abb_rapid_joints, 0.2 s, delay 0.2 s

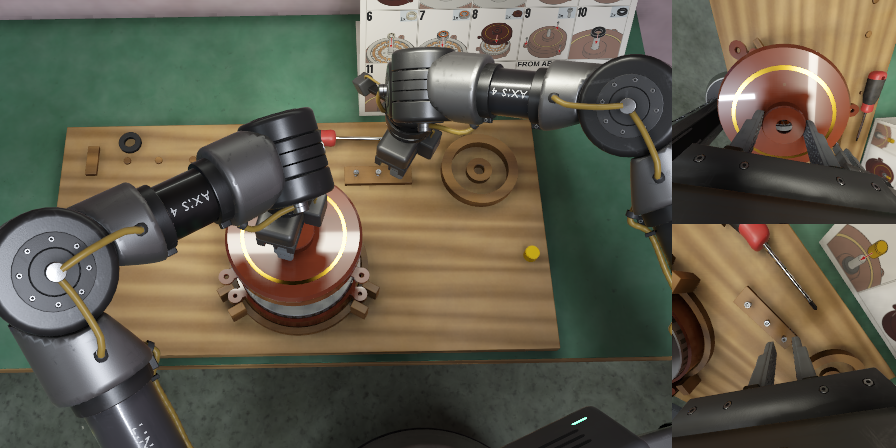R joints 110 -1 -127 74 -59 29 -59, 599 -66 70, 0 0 -100, 71 -71 0, 23. L joints 123 17 -112 106 -70 27 56, 495 128 181, 0 0 -100, 85 -52 0, 56. Torso joints 696. Base. Camera 143 167 1088, 35 -10 -93, -27 -96 0
T_ROB_R: MoveAbsJ [110.1,-0.8,-126.6,73.5,-59.4,29.4,-59.2], vmax, fine, tool0;
T_ROB_R: g_MoveTo 23.1;
T_ROB_L: MoveAbsJ [123.2,16.9,-112.0,105.9,-69.8,27.1,56.3], vmax, fine, tool0;
T_ROB_L: g_MoveTo 55.8;
Set_torso [696.0];
Set_base [0.0,0.0,0.0];

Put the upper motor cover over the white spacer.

T_ROB_R: MoveAbsJ [107.8,-0.9,-127.1,73.0,-58.3,27.6,-59.1], vmax, fine, tool0;
T_ROB_L: MoveAbsJ [120.5,17.0,-112.5,106.9,-68.9,24.0,57.2], vmax, fine, tool0;
T_ROB_L: g_MoveTo 45.7;
Set_base [0.2,0.0,0.0];
